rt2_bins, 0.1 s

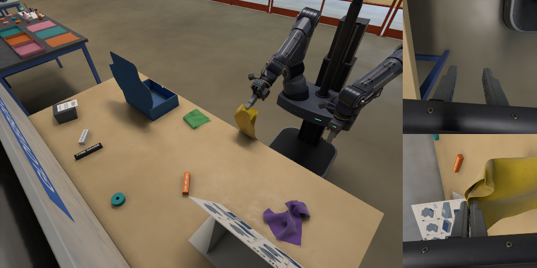R 621 -178 1004, 84 -8 -53, -53 6 -85, 2. L 492 184 911, 0 0 -100, -99 11 0, 36. Base. Camera 1386 231 1675, -52 -49 -70, -64 76 -6

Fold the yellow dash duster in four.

0 134 128 127 128 128 128 255 128 128 128 128 128 128 172 128 128 128
